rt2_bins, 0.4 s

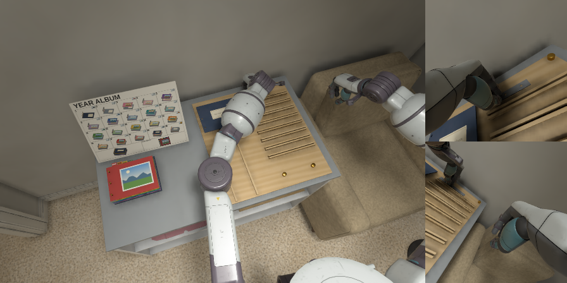R 845 -427 174, 4 -12 -99, 100 8 3, 13, tips 21 42 154, 30 75 154, 6 75 154. L 1047 -116 29, -1 0 -100, -100 -9 1, 0, tips 22 -47 153, 30 -64 154, 6 -68 155. Base. Camera 320 239 1080, 43 -9 -90, -22 -98 0

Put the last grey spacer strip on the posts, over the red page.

0 128 128 128 128 128 128 227 128 128 128 128 128 128 128 128 128 118 141 156 128 128 114 255 128 128 128 128 128 128 128 128 128 128 128 128
